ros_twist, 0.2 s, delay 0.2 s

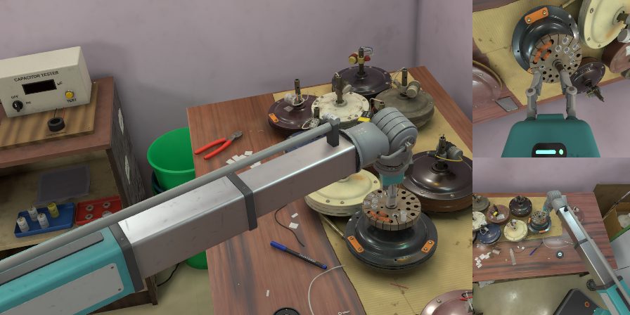R 374 827 959, -14 23 -96, -64 72 26, 28. Camera 820 -99 1811, -55 60 -58, 79 60 -13

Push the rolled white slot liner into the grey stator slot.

twist: {linear: {x: 0.027, y: 0.015, z: -0.008}, angular: {x: -0.24, y: -0.21, z: 0.33}}
gripper: {position: 0.028}
